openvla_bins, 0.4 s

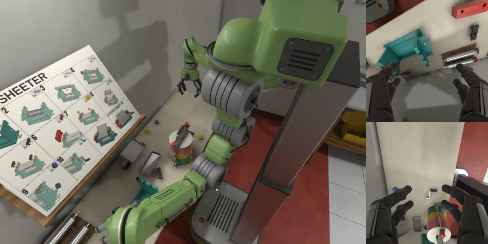R 39 -163 1087, 2 72 69, 93 25 -28, 61, tips 18 -38 147, 18 38 147, -18 39 147, -18 -38 147. L -204 321 653, -36 36 86, -77 41 -49, 118, tips 19 67 147, 18 -67 147, -18 -67 147, -18 67 147. Base. Camera 1679, -2 -71 -70

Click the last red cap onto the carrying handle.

133 120 142 129 136 137 121 128 128 128 128 128 128 128 127 128 128 128 128 128 128 128 128 128 128 239 128 128 128 128 128 128 128 128 128 128 128 128 128 128 128
